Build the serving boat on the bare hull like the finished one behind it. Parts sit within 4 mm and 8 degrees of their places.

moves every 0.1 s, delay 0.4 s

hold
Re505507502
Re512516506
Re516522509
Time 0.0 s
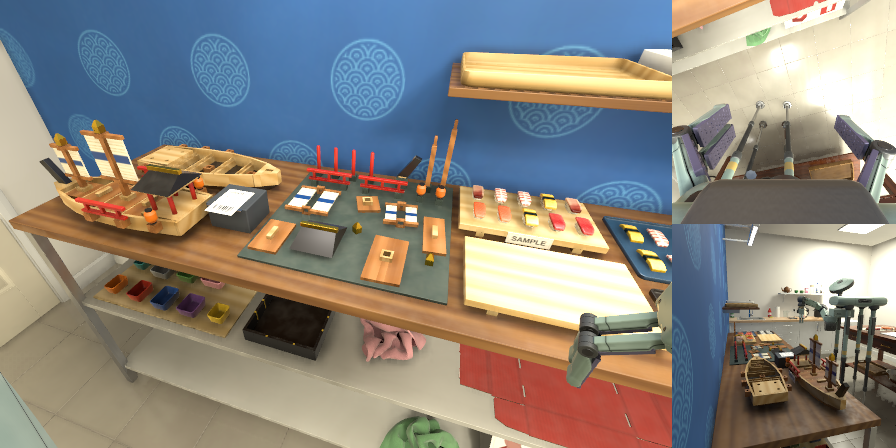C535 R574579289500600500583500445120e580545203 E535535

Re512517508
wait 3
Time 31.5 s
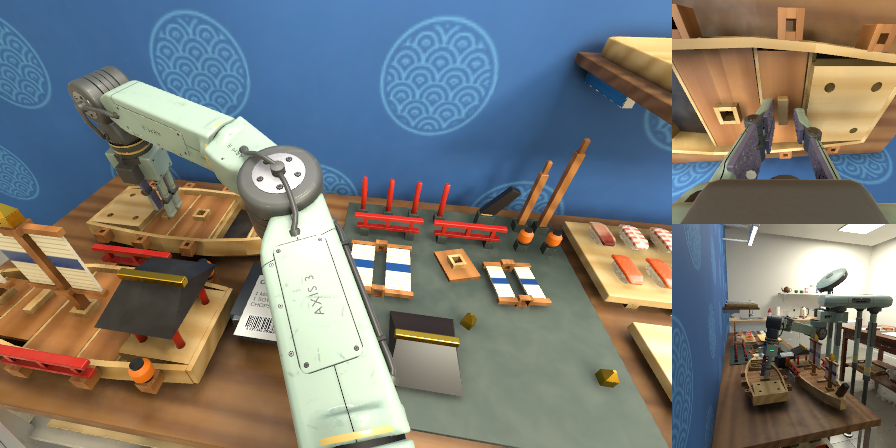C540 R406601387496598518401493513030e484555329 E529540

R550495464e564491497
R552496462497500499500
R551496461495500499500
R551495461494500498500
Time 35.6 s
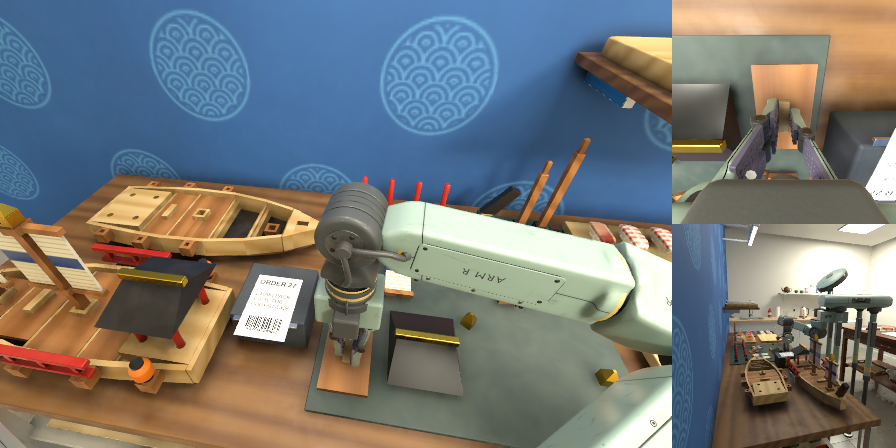C540 R503617315500600500401500515013e587566286 E529540

hold
R500492500
R501483501
R502470504
R502460508e495473496
R500456515e491464497
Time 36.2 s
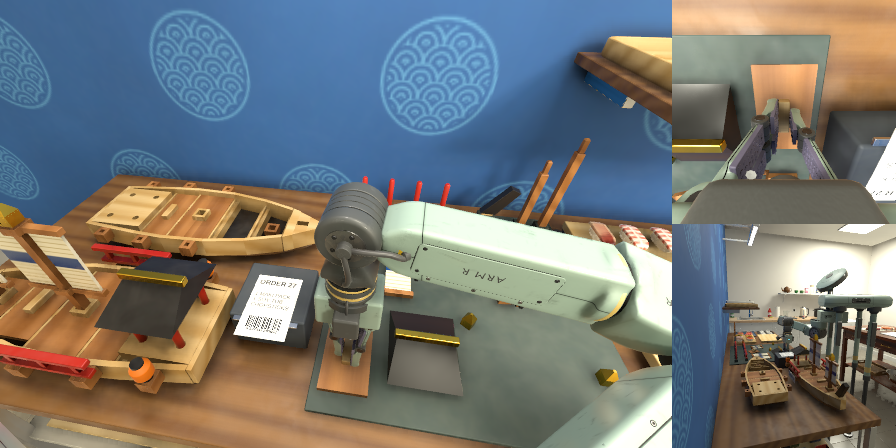C540 R503616315500600500401500515013e587566285 E529540

R497459522e487469505
R489465529
R480474533
R471480538e469487538
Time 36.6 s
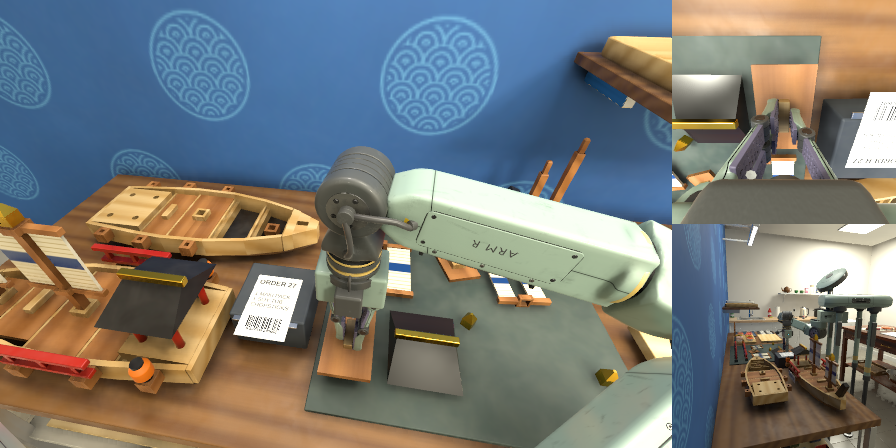C540 R503602318500600500401500515013e585555284 E529540

R464486540e465493542
R461492541e461493540
R459496542e459493537
R458499544502500500500e457496535
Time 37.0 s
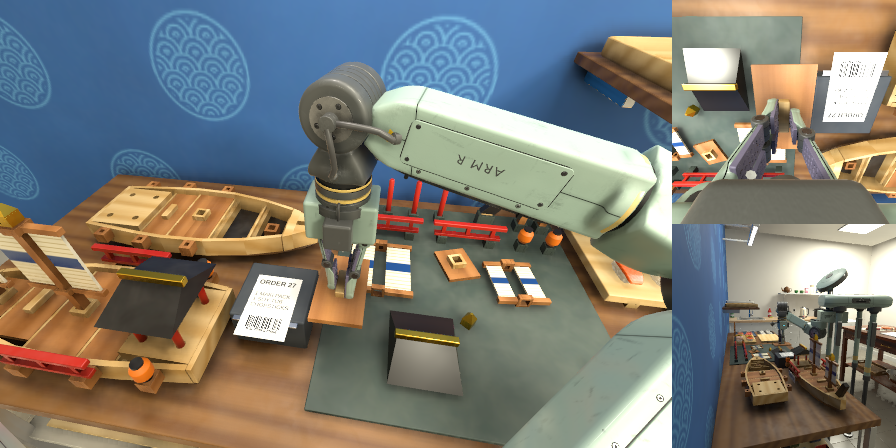C540 R497588331500600499401500515013e574546296 E529540

R458501545
R459503544
R459505544
R459506544
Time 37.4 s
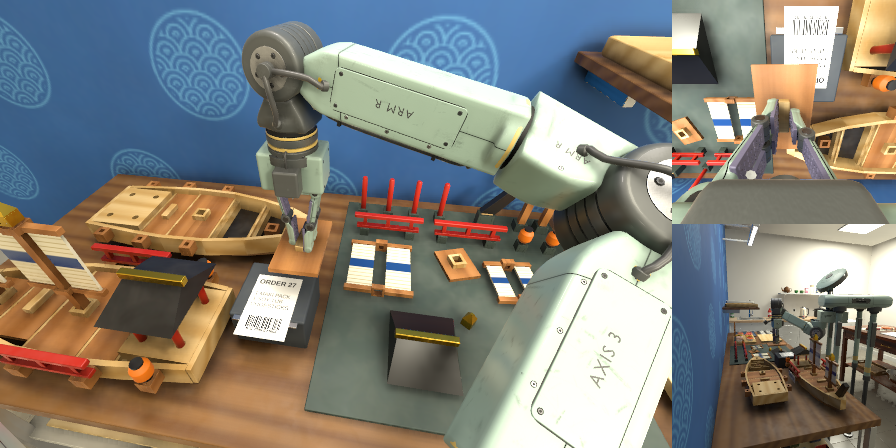C540 R479584349500600499401501515013e556544312 E529540

R460508543
R463512538
R469516531
R478522522
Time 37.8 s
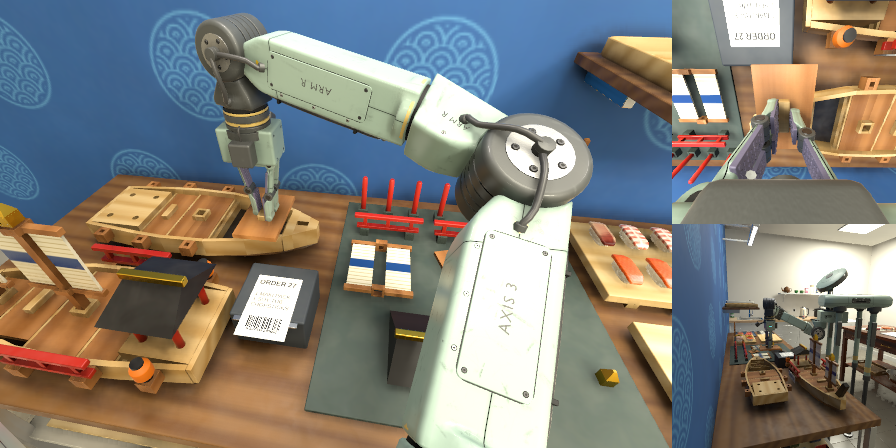C540 R461586367501600499401501514013e534544324 E529540

R487526513
R494524507
R498517503
R500511500
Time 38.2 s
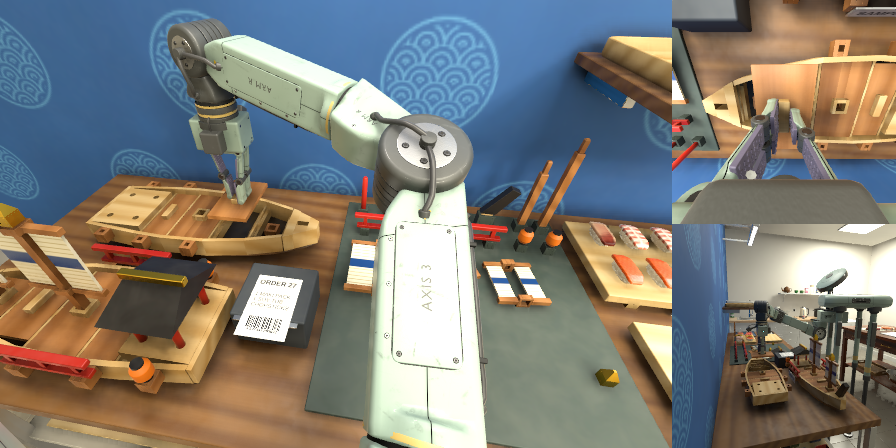C540 R446591382500600499401501515013e516549329 E529540

R501507500
hold
hold
hold
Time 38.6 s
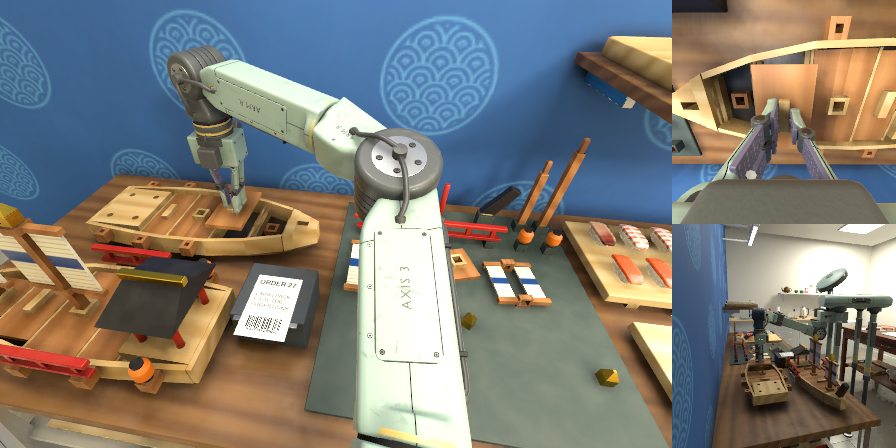C540 R444599384500600500401500515013e515553331 E529540

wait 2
R500502499
R500503498500499501500
R501504499
R501505500500500500500
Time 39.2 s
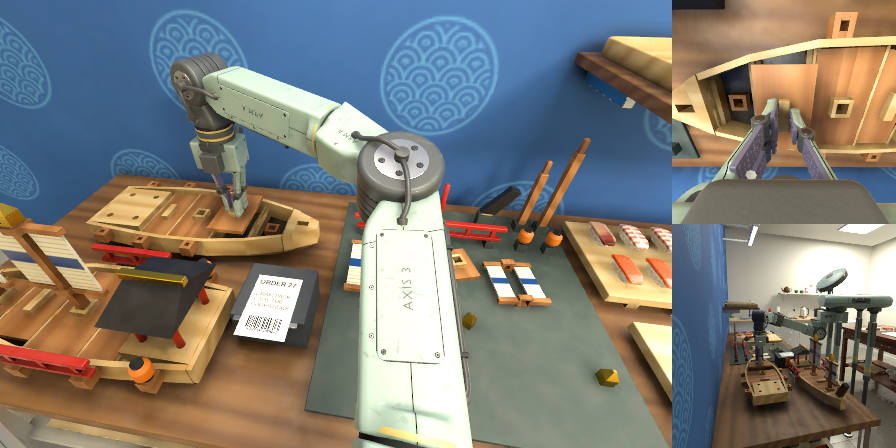C540 R444601384500600500401500515013e516553331 E529540

R500506500
R499507500
hold
R500501500
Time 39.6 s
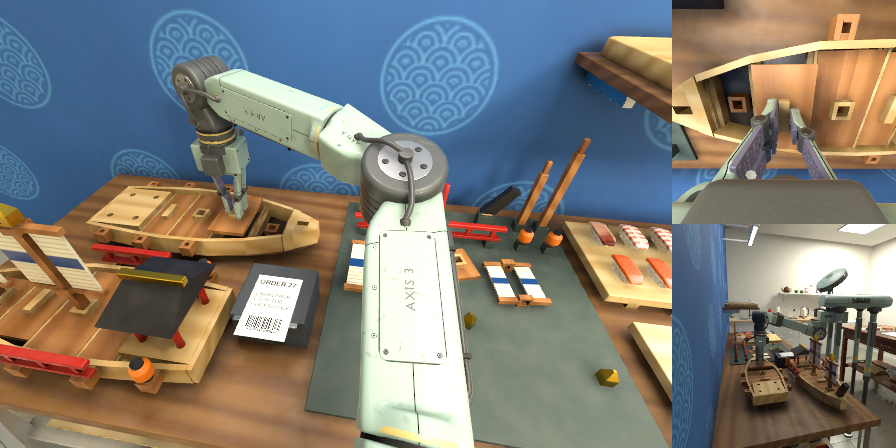C540 R444602384499600500401499514013e517554331 E529540

hold
hold
R500503500
R500507500
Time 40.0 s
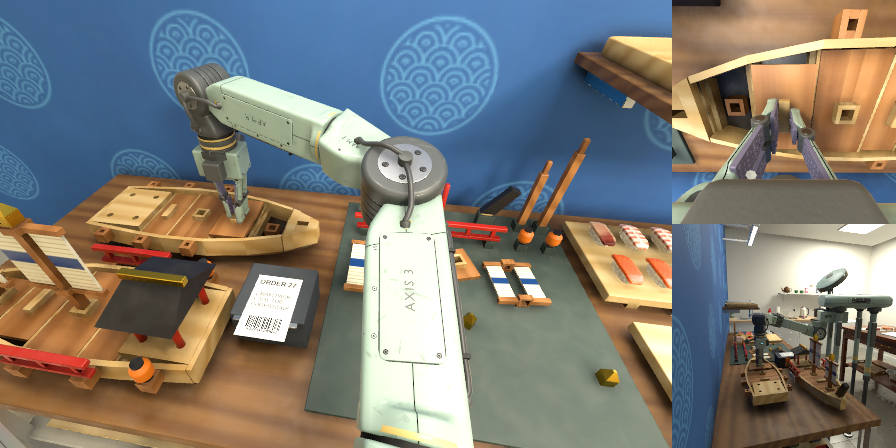C540 R444604384500600500401500514013e517555331 E529540

R500508500
R500506500
R500503500
hold
hold
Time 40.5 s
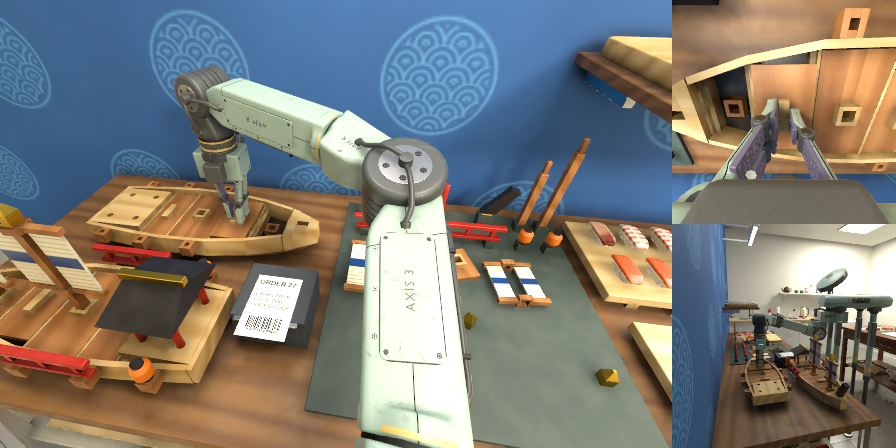C540 R444606384500600501401500514013e517556332 E529540

R500501500500500500512
hold
hold
hold
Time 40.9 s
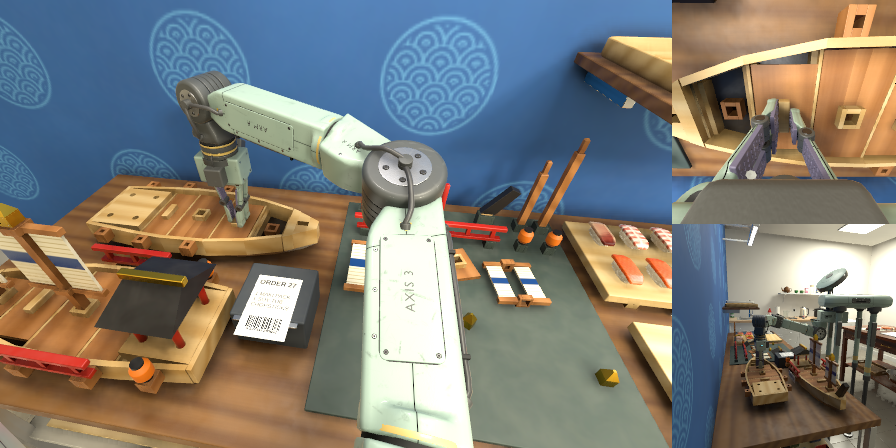C540 R444607384500600500401500514013e517556332 E529540

R501497500
R501490500
R502483499500500500519
R505479498
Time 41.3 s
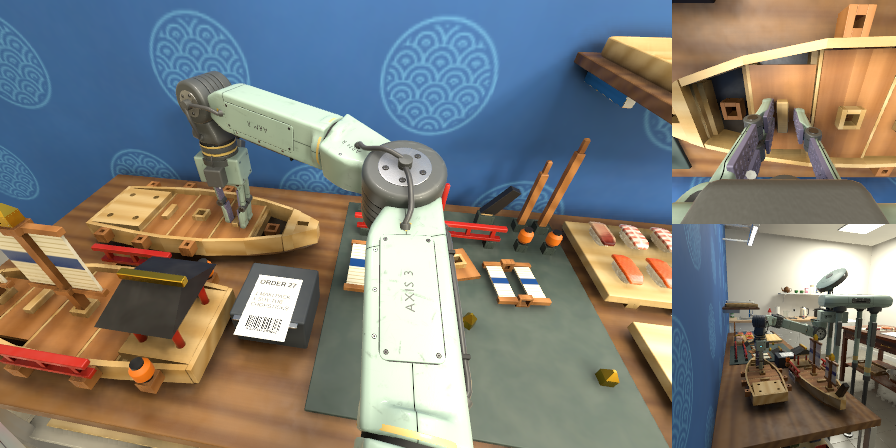C540 R444607384500600500401500514025e517556332 E529540

R515480495500499500500
R528485491500498500500
R541491488500497500500
R550497486500496500500e549500486
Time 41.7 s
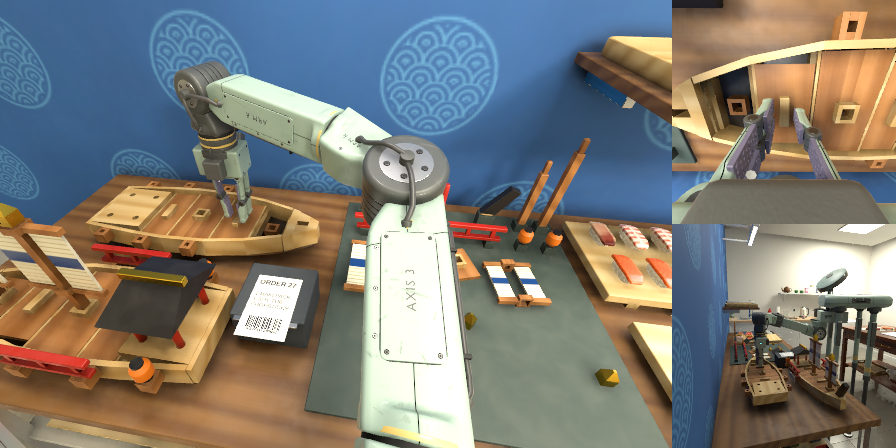C540 R445601384500600500401500514030e518553331 E529540

R556501485499496500500
R559501486499495500500
R559500487499495500500
R559499489499495500500
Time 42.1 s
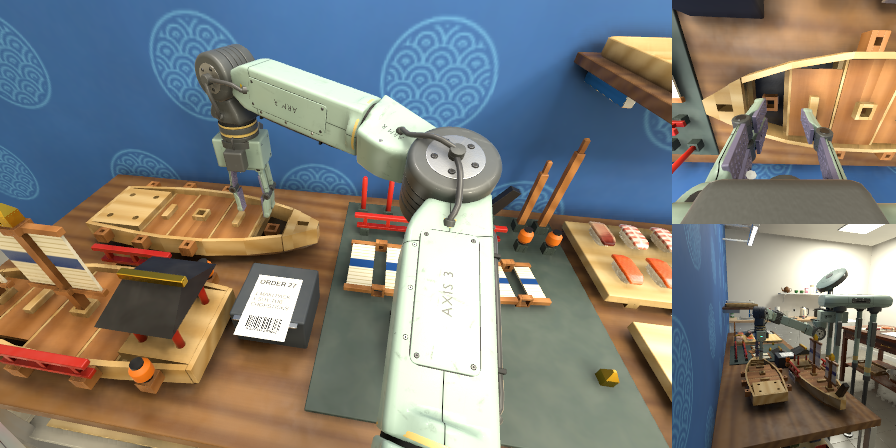C540 R461597379500600501400500510044e534551326 E529540

R560499490499495500500
R559500491499495499500
R560502492499494499500
R560504492500494500500
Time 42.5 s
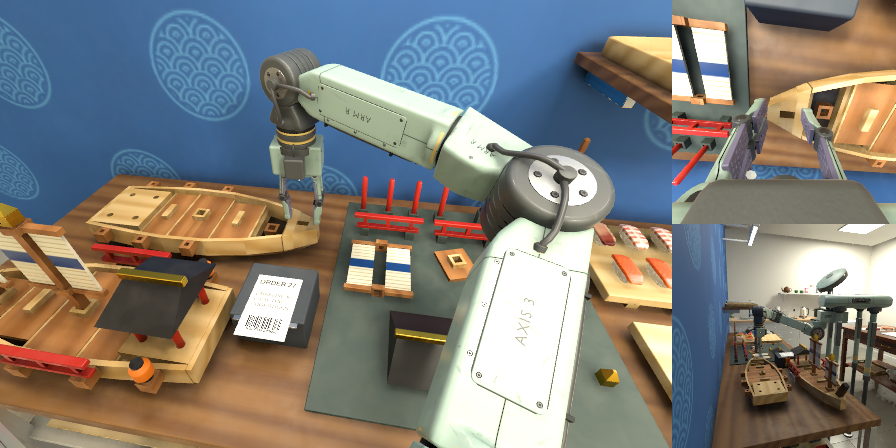C540 R487597374499600501400499503044e556552316 E529540

R559506491500495500500e530512471
R559507491499495499500
R559507491499495499500
R559506491500495499500e521502468
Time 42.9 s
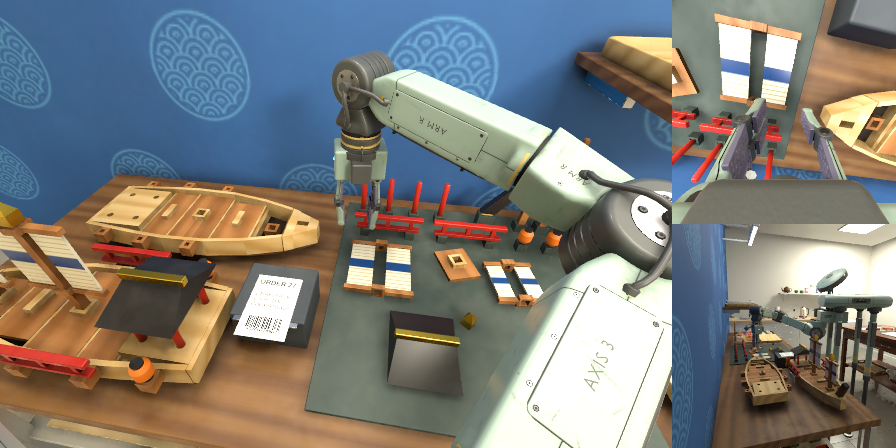C540 R516598370499600501400499493044e572554303 E529540

R556507490500496500500e517495468
R552510490500497500500e514498472
R541514492500497500500
R526517496
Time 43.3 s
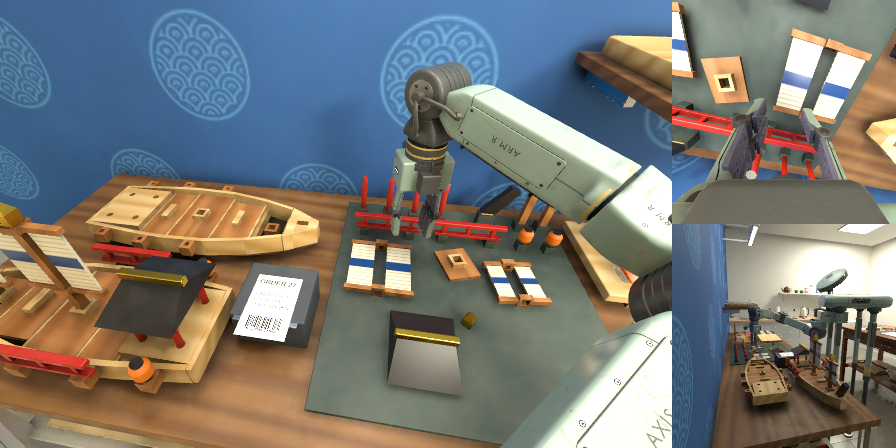C540 R539600367500600500401500487044e583558290 E529540

R514516498
R506514499
R502509499500500499500
R500504500
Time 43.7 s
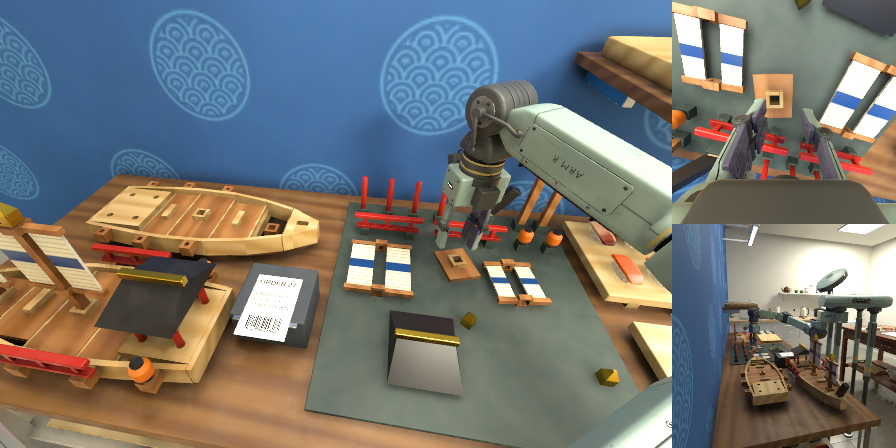C540 R557606364499600500402499482044e588560280 E529540

hold
R500500500
hold
hold
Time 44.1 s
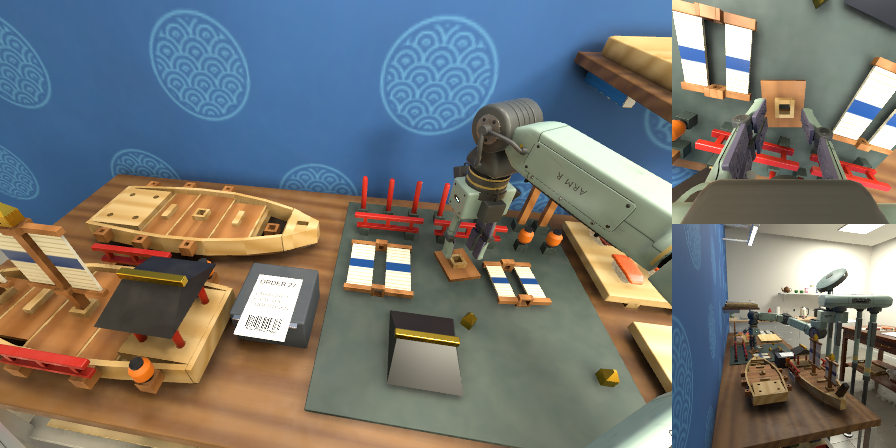C540 R558610364500600500402500482044e589562279 E529540

hold
R499504500
R499509500
R500512500
R500513500
R500510500
R500507500
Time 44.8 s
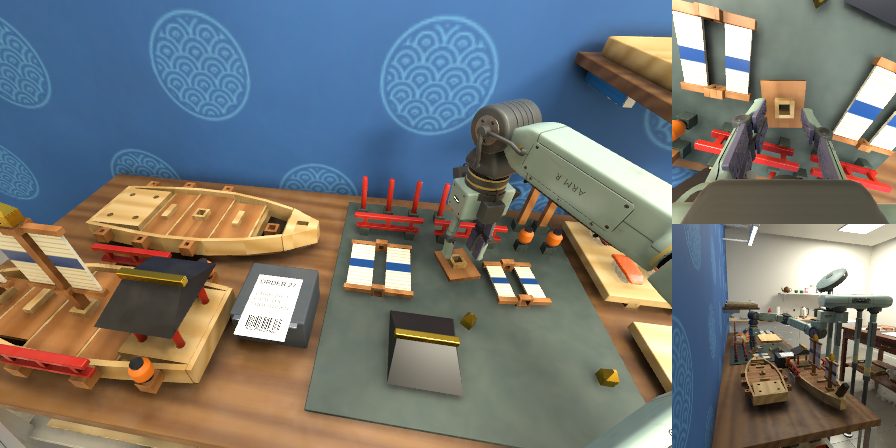C540 R558611364500600500402500482044e589562280 E529540

hold
hold
R500499500499500500472
hold
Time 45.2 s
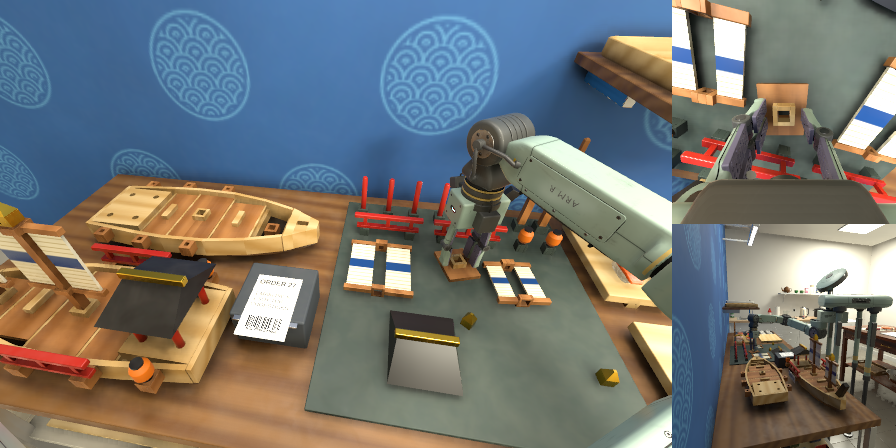C540 R558616364500600500402500482044e590564279 E529540

R500500500500500500500
hold
hold
hold
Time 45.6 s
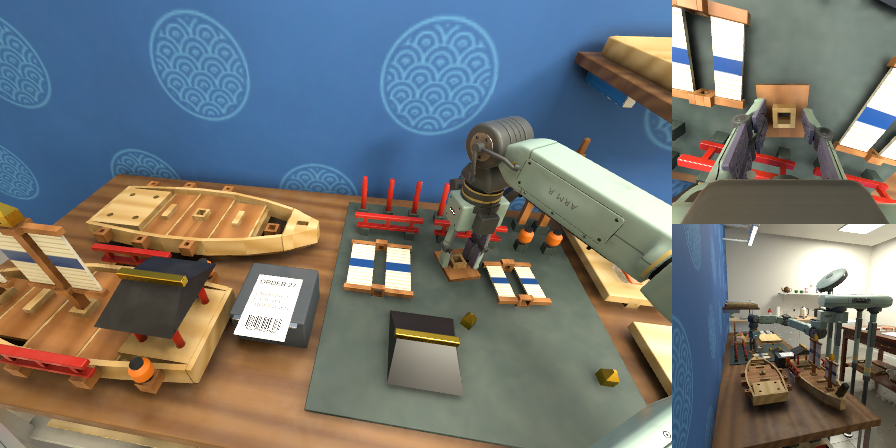C540 R558616364500600499402500482043e590564280 E529540

hold
hold
hold
hold
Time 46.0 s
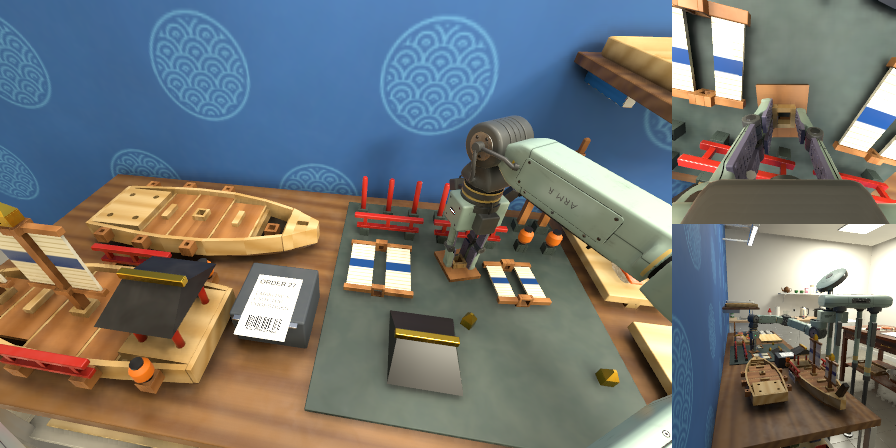C540 R558616364500600500402500482028e590564280 E529540

R500492500
R499484500
R494476500
R486473500500501500500
R472474499500502500500
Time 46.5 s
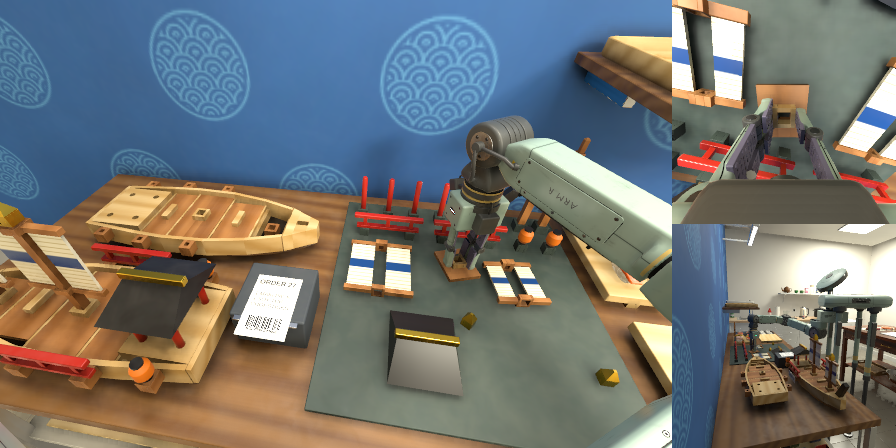C540 R558615364500600500402500482027e589564279 E529540

R459478500500503500500
R447481504500505500500
R441484509499506500500
R439486512500506500500
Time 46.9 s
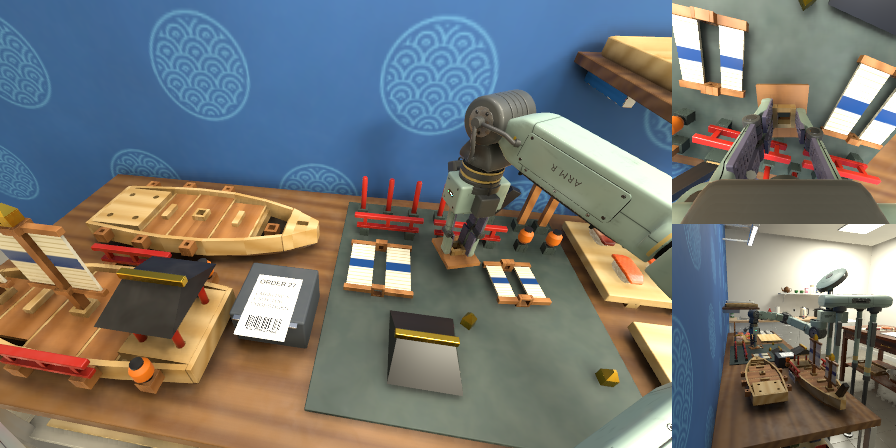C540 R552604363500600500401500484027e587558282 E529540

R440488514500506501500
R440490515500506501500
R439493516500506501500
R439495515501507500500
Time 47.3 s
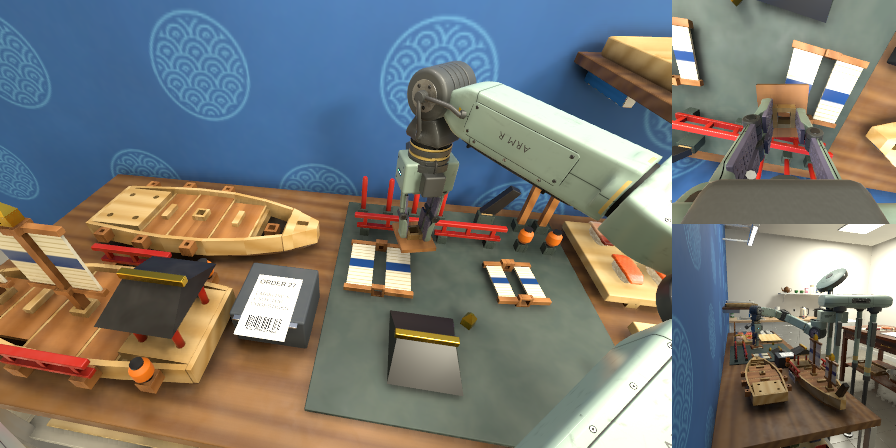C540 R527597366501600499400501492027e578551294 E529540

R439494515501507500500e460496533
R440493515501506500500
R440493516500505501500
R441495516501505501500
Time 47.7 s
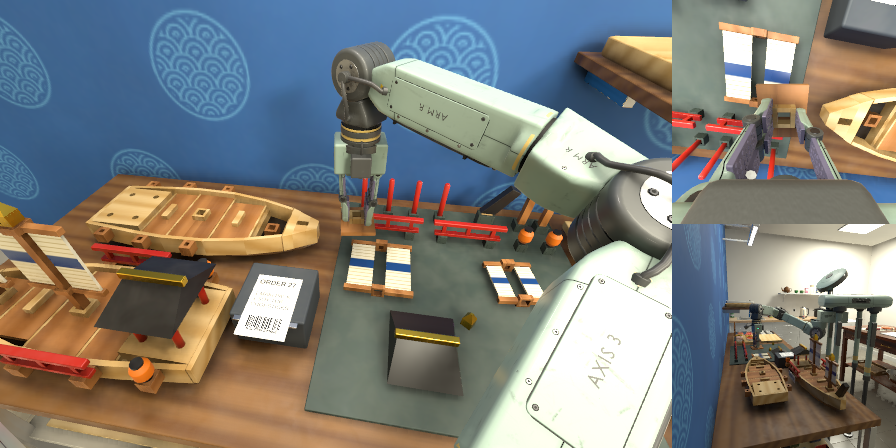C540 R500594372500600499400500502027e562546309 E529540

R449501514501504500500
R463510510501503500500
R478517507501502501500
R490519504
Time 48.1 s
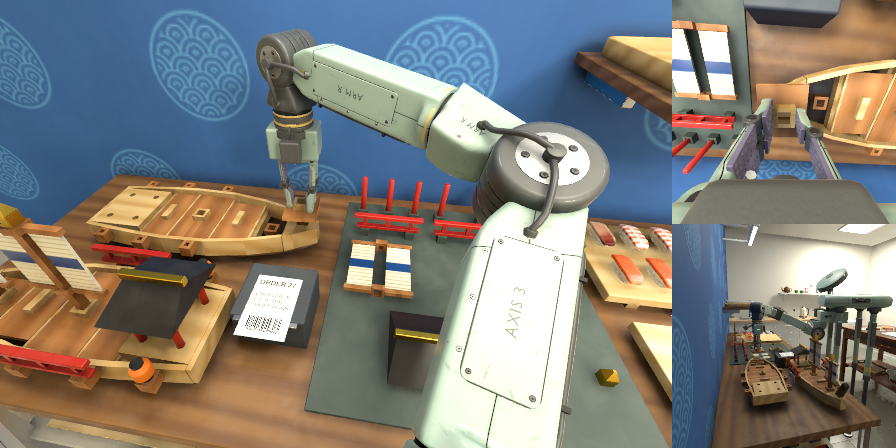C540 R474591379500600499401500510027e541545321 E529540

R497516501
R500512500500500500500
R501508500
hold
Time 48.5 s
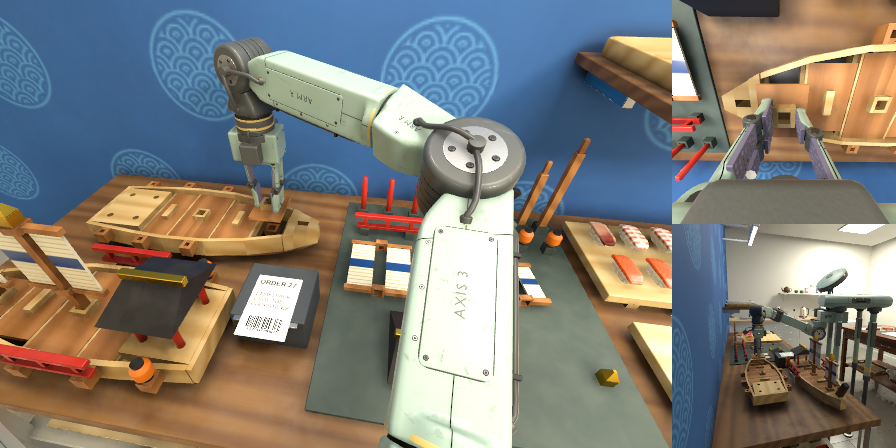C540 R462597382500600500401500514027e532548326 E529540

hold
hold
hold
hold
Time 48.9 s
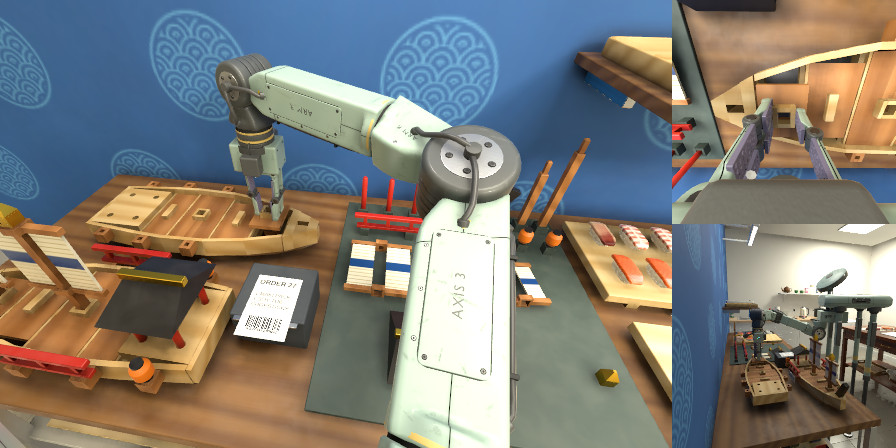C540 R462601382500600500401500514027e533549326 E529540

R501501500
R501503499
R501505499
R501505500
R500506500
R500507500
R500505500
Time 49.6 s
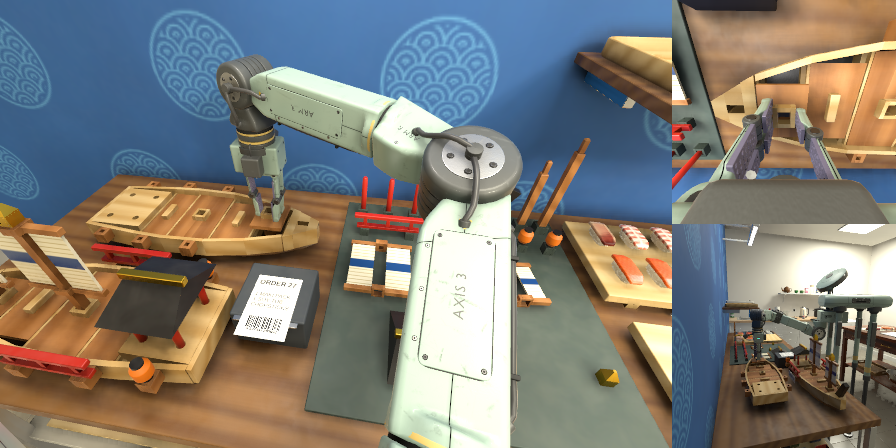C540 R462601381500600500401500514027e533550326 E529540

hold
hold
R500503500
R500507500
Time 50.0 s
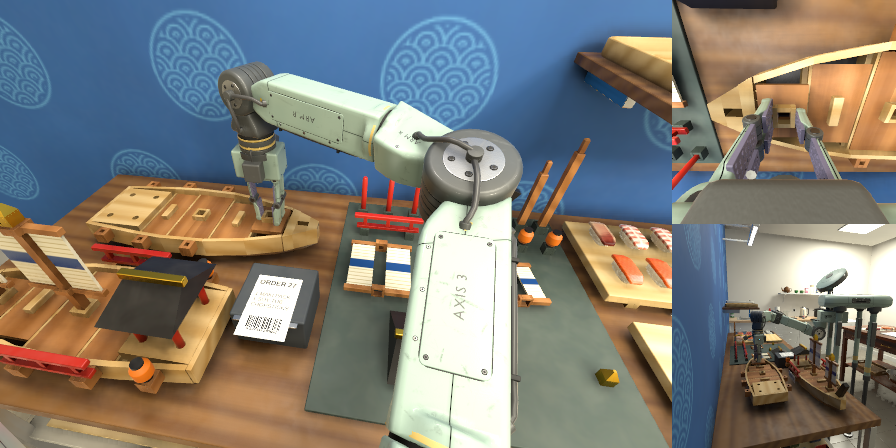C540 R462604381500600500401500514027e534551326 E529540

R500508500
R500507500
R500504500500501500500
hold
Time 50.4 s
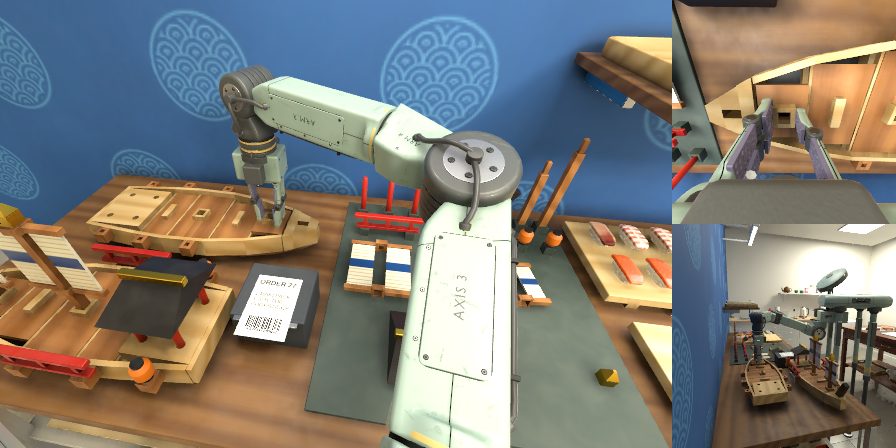C540 R462605381500600500401500514027e534551327 E529540

hold
R500501500500500500511
hold
hold
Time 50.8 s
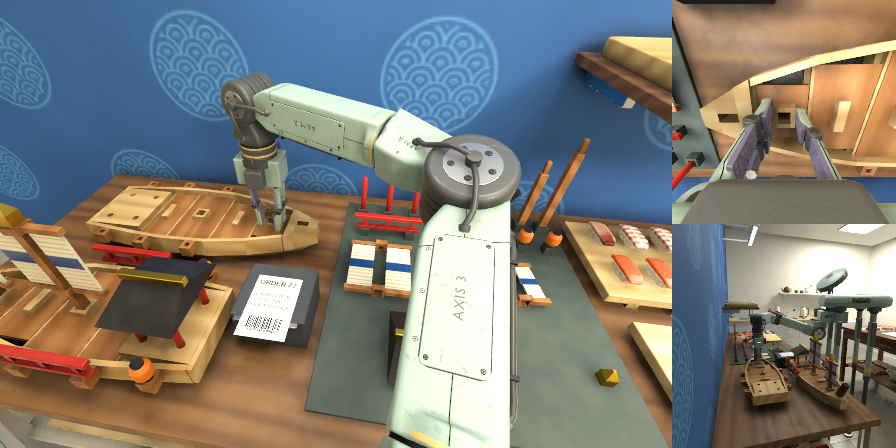C540 R462607382500600499401500515027e534552327 E529540

hold
R500498500
R500493500
R501486500500500500489
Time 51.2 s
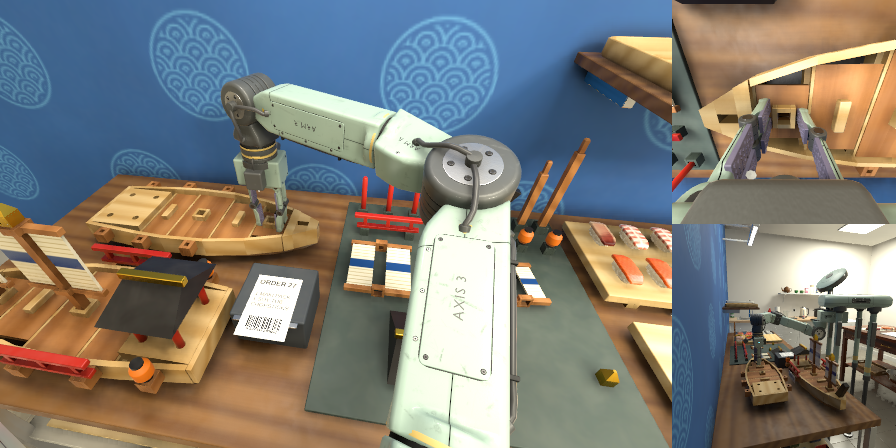C540 R462607381500600499401500515039e534552327 E529540

R504479500502501498500
R509475501503503497500
R521476502505506496500
R534481502507507495500e521491488
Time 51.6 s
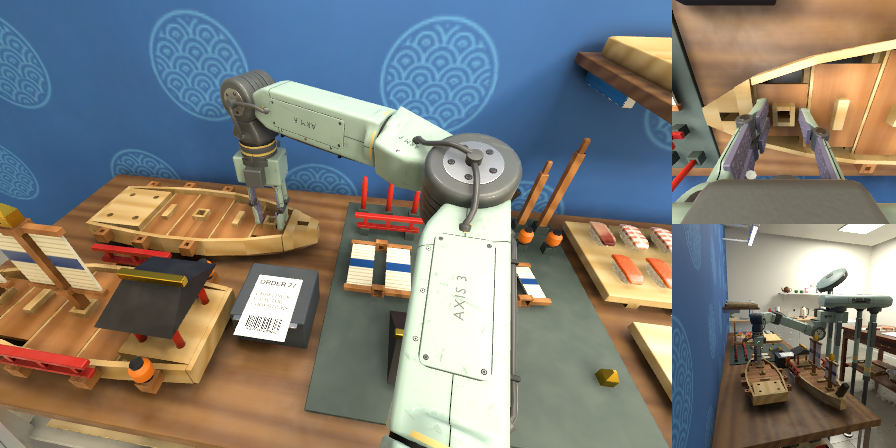C540 R463603382500600500401500515036e534551326 E529540

R546486502509509494500e531497485
R555489503511511493500e536496480
R557490503513511492500e537500479
R556489503514512492500e534498477
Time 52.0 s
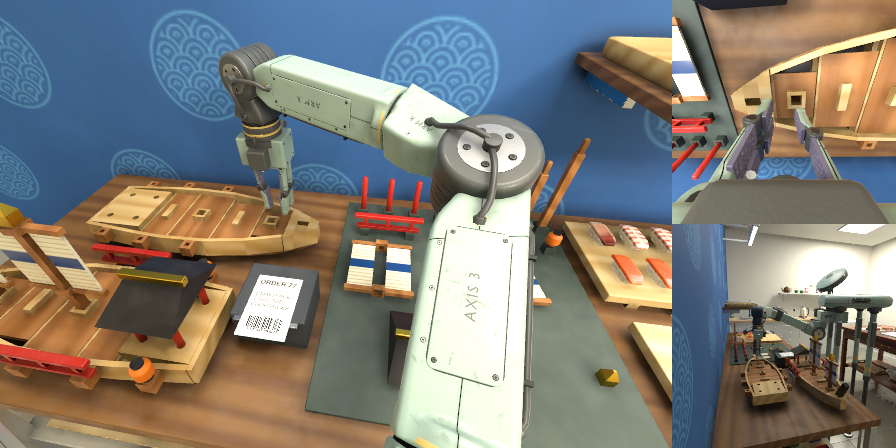C540 R471595382506600507403504522028e538545322 E529540

R557490504514512493500e533499475
R557492504515511493500e533506477
R557495504515511494500e533506474
R558496504515510494500e530501470
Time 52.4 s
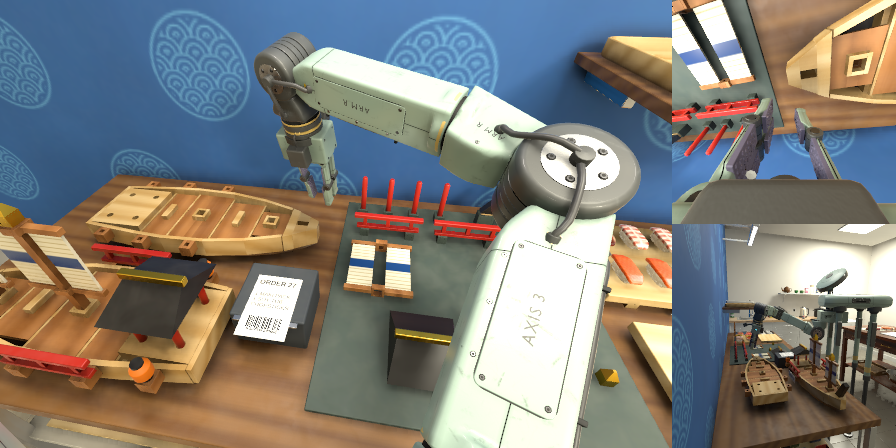C540 R496590384519595524409508540028e554544313 E529540

R558498504515509494500e528502469
R559500505515508494500e530517473
R556503506512504494500e528523476
R550506508509502494500
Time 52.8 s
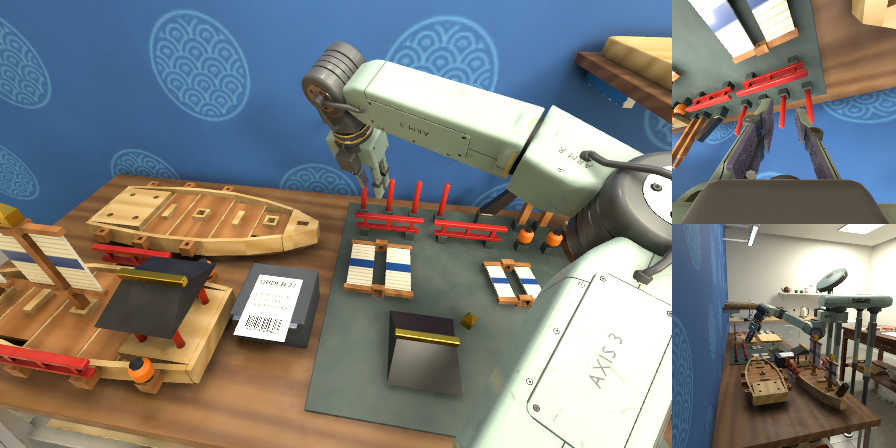C540 R521587386531586541417504555028e569545302 E529540

R539509510506501495500
R526513512504500497500
R516513511
R510511509
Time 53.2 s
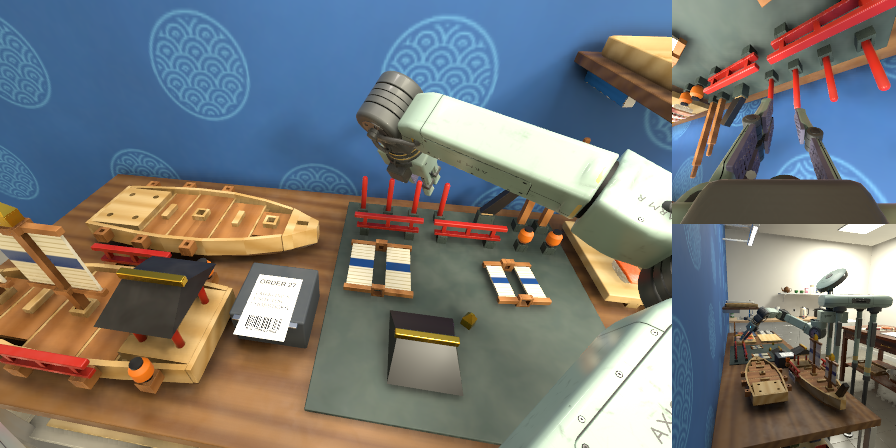C540 R545588389542574553421500562028e580552291 E529540

R504506505
hold
R500500500
hold
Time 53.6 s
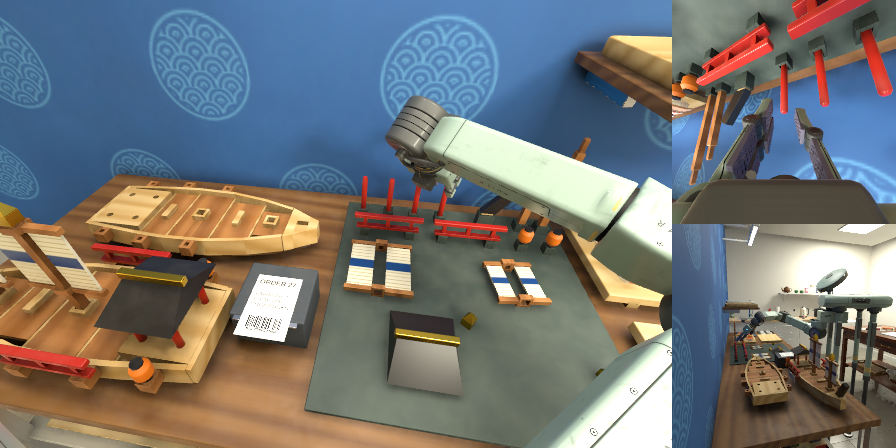C540 R553593394544571556421500562028e583556289 E529540

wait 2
R501503502
R503506505
R506509508
R507511509
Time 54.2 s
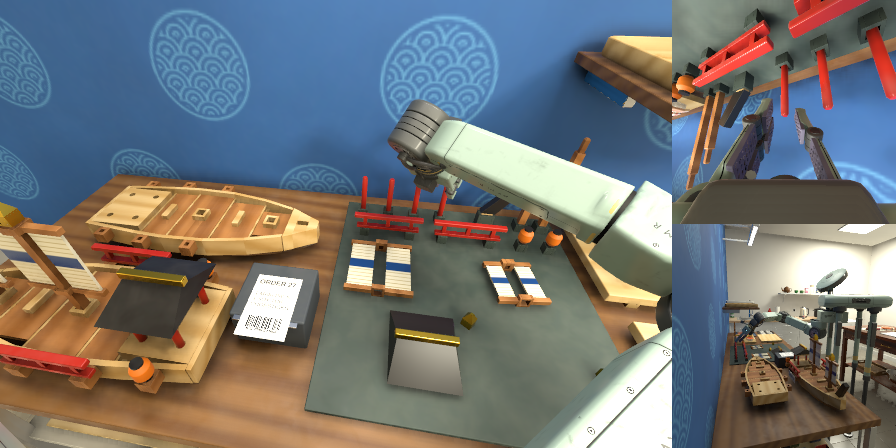C540 R554593394544571556421500562028e583556289 E529540

R507512508
R506510507
R504507506
R502504504
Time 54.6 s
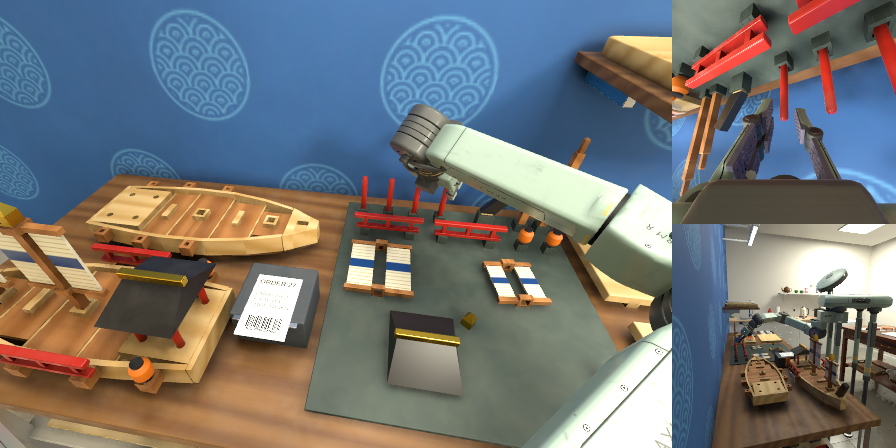C540 R556597397544571556421500562028e583559291 E529540

R501502501
hold
R500500500500500500472
hold
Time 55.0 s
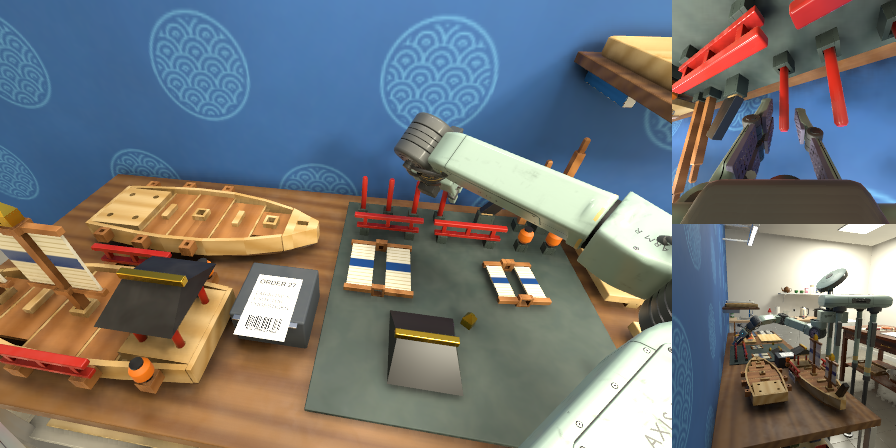C540 R558600400544571556421500562028e582561292 E529540

R500500500
hold
hold
hold
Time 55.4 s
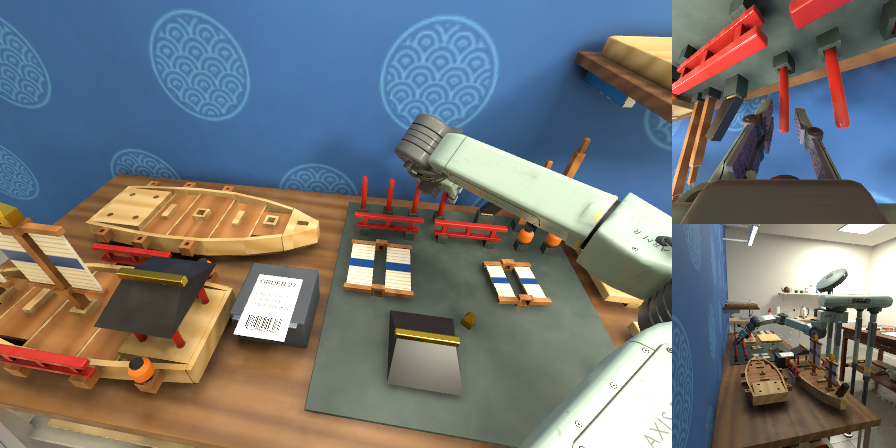C540 R558601400544571556421500562020e583561292 E529540

hold
hold
hold
hold
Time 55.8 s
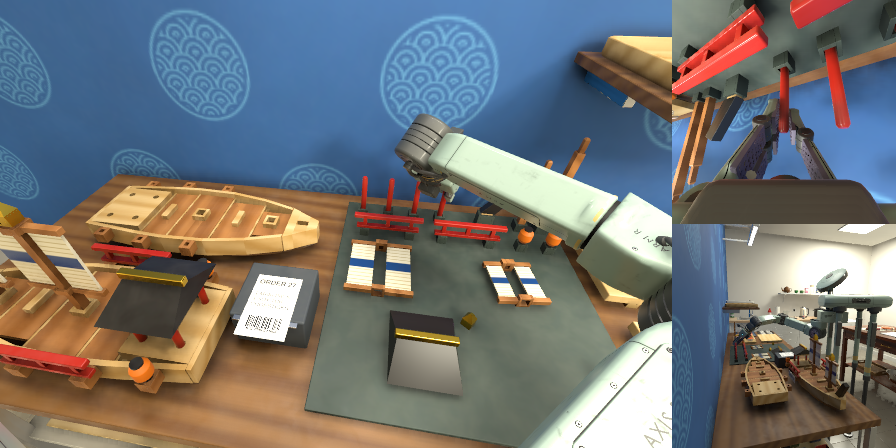C540 R558601400544571556421500562011e583561292 E529540

R500493500
R500484500
R499476499
R497471498
R488469492499498499500
R478472485498497498500
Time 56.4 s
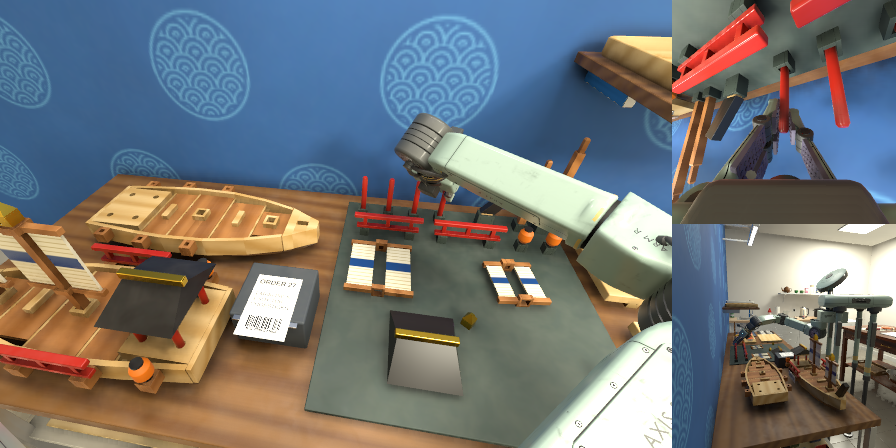C540 R558599400544571556421500562010e582559291 E529540

R465476479498496497500
R454481477497495497500
R446485479497494498500
R442489482497492500500
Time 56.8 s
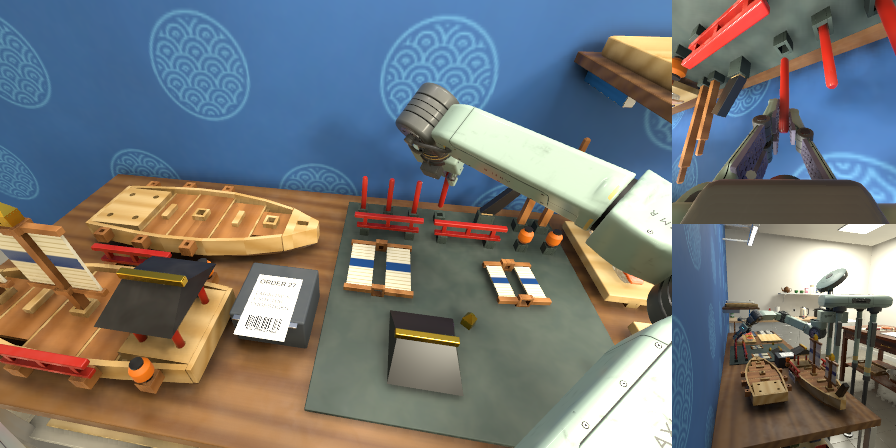C540 R554586397543571556420501560010e580552290 E529540

R441492488497490502500
R438494493498488502500
R438496498498488502500
R437497501499488503500e477511533
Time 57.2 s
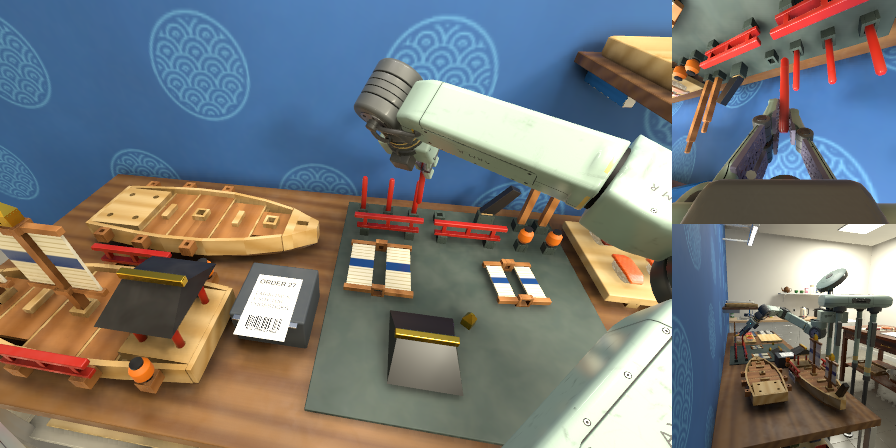C540 R534578388541571557416506553010e575545294 E529540

R437498504499487503500e475516535
R438500505499486502500e472509530
R437499506500486502500
R437498506501487503500
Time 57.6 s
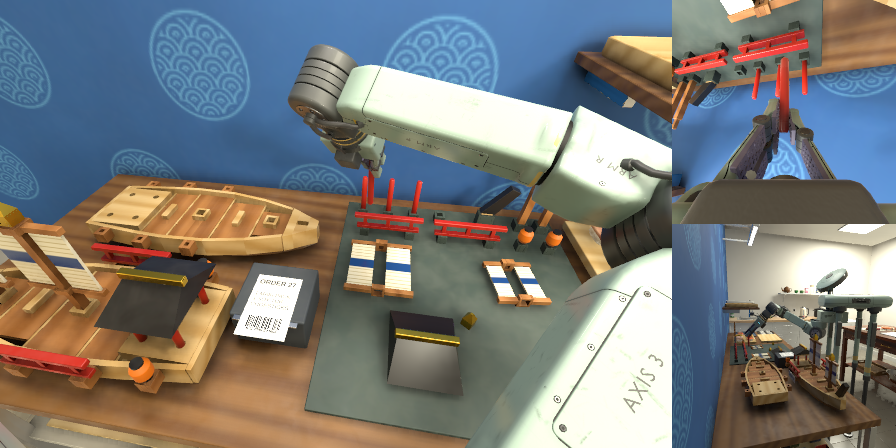C540 R507576385529574561407505538010e566545305 E529540

R438499506501487503500
R437500506501486503500
R436500507501486502500
R437500507501486502500
